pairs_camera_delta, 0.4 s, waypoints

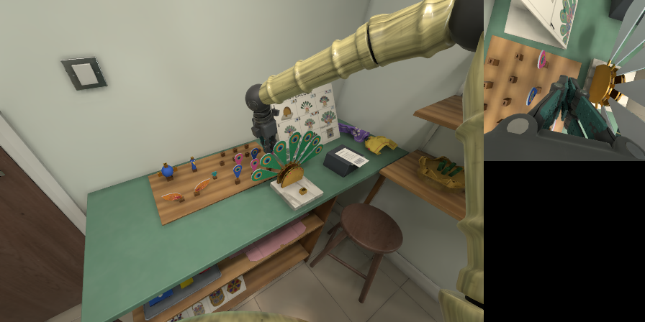R 114 -55 797, 26 64 72, 50 55 -67, 2. Base. Head 0 39. Camera 597, 0 -78 -63

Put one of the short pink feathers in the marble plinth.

position x=+41 y=-111 z=-88 rotation rx=-4.8 ry=-5.1 rz=+6.1 grip=-2 | base forward=+0 left=+0 turn_left=+0.0
